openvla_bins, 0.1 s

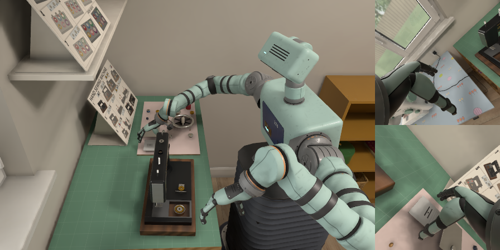R -178 74 1440, -3 81 59, -100 0 -5, 81, tips 13 -10 103, 20 89 104, 5 89 105. L 88 224 752, -3 80 59, 98 -9 16, 81, tips 13 10 103, 18 -89 104, 3 -90 105. Base. Camera 966, 3 -81 -59

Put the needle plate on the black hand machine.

128 131 131 128 128 128 250 128 134 128 128 122 129 128 125 128 128 128 128 128 128 128 255 128 128 128 128 128 128 128 128 128 128 128 128
